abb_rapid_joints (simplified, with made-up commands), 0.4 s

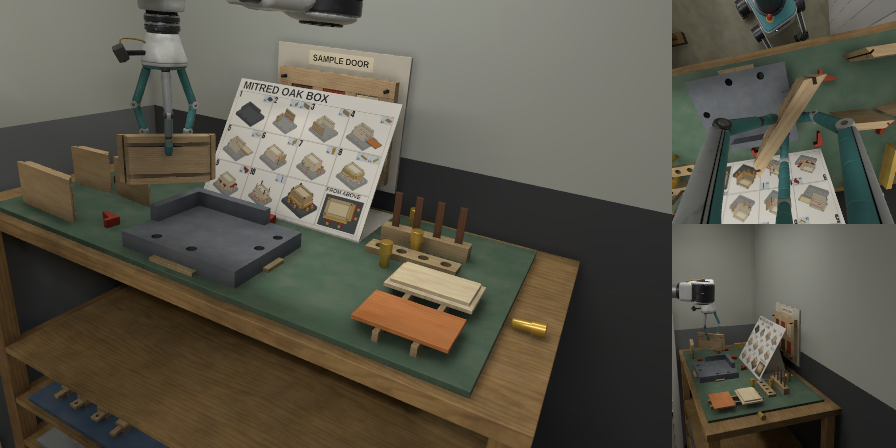R joints 86 54 -89 128 86 -89 44, 471 -186 187, 0 0 -100, 87 49 0, 25, tips 0 -17 200, 18 10 200, -17 11 200. Torso joints 474. Base. Camera -431 -625 456, 92 11 -39, 15 -99 8
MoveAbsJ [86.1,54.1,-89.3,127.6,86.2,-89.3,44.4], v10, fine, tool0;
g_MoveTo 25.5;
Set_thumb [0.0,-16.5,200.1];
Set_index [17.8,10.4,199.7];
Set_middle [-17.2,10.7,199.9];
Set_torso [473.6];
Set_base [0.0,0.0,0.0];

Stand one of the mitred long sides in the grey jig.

MoveAbsJ [86.7,62.0,-87.8,121.9,88.2,-90.2,68.9], v200, fine, tool0;
g_MoveTo 10.9;
Set_thumb [0.0,-5.5,196.8];
Set_index [15.6,2.0,198.2];
Set_middle [-14.6,1.8,198.1];
Set_torso [472.7];
Set_base [0.0,-0.2,0.0];
